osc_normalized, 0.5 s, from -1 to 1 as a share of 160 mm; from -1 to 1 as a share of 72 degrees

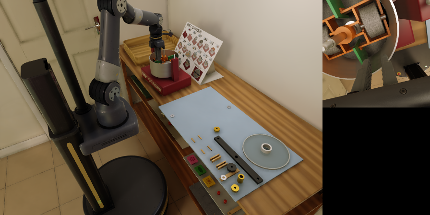R 449 240 214, 0 0 -100, -3 -100 0, 19. Base. Camera -44 -858 841, 31 70 -65, 89 -46 -7

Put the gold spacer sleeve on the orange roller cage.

[-0.031, -0.747, 0.049, -0.001, -0.003, -0.251, 0.57, 0.000, 0.000, 0.000]
